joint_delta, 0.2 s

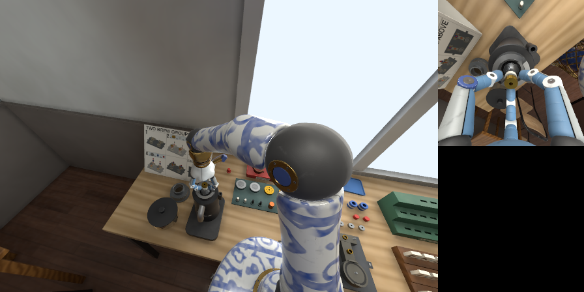R joints -37 19 12 110 -6 51 -142, 347 308 261, 1 0 -100, -97 -24 -1, 33, tips 0 -25 147, 21 12 146, -21 12 146. Torso joints 580. Base. Camera 19 170 846, 68 16 -71, 23 -97 0

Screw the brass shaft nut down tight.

R500501500500500500499497t500503500i498499500m502499500 B500500500
